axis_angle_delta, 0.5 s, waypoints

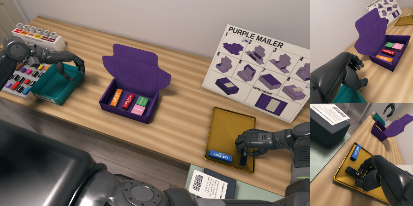R 386 -509 29, 0 0 -100, 5 100 0, 26, tips 15 26 125, 21 67 125, 4 67 125, -13 68 122, -28 70 110. L 428 232 144, 0 -28 -96, -86 49 -14, 36, tips 15 -21 124, 21 -72 125, 4 -72 125, -12 -73 122, -28 -75 109. Base. Camera 9 -253 754, 54 18 -83, 33 -94 2

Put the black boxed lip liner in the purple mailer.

right position: 0.0 0.0 -0.9; rotation: -0.81 -0.57 -0.10 0.1; gripper: 1.5; thumb: 0.0 0.6 -0.1; index: 0.0 -0.8 0.0; middle: 0.0 -0.7 0.0; ring: 0.0 -0.5 0.0; little: 0.0 -0.5 0.0
left position: 0.0 0.0 0.0; rotation: -0.78 0.62 -0.08 0.1; thumb: 0.0 0.0 0.0; index: 0.0 0.0 0.0; middle: 0.0 0.0 0.0; ring: 0.0 0.0 0.0; little: 0.0 0.0 0.0
base: 0.0 0.0 0.0
